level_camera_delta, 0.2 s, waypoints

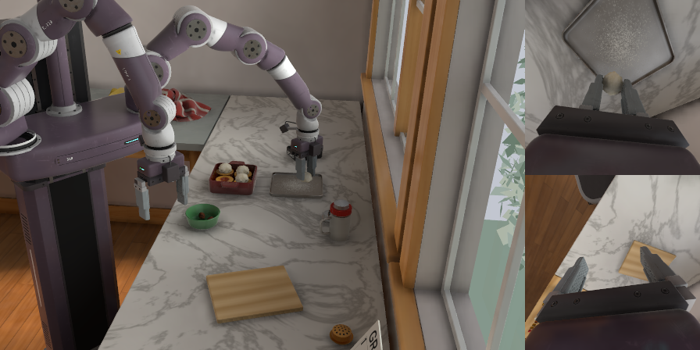R -217 635 1133, 0 100 0, 72 0 69, 94. L 147 783 1614, 1 100 1, 78 -2 63, 35. Base. Camera 854, 1 44 90, 100 -1 0

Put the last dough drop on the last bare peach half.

R499500500500500500500 L460474504500500500499 B500500500
